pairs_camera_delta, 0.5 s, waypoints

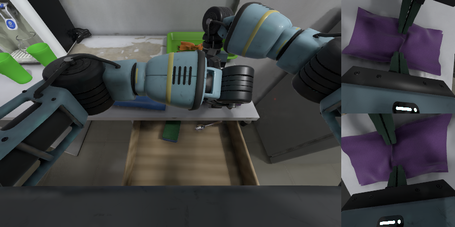R 143 -129 513, -1 76 65, -100 -4 2, 2. L 141 -63 470, 2 -3 100, 100 4 -2, 2. Base. Head 0 57. Camera 500, 0 -54 -84

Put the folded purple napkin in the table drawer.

R: position x=+1 y=-11 z=-17 rotation rx=-0.1 ry=+0.0 rz=+0.0 grip=+2 | L: position x=+0 y=-11 z=-19 rotation rx=-0.1 ry=+0.0 rz=+0.0 grip=+2 | base forward=+0 left=+0 turn_left=+0.0 | head pan=-0.1 tilt=-0.1
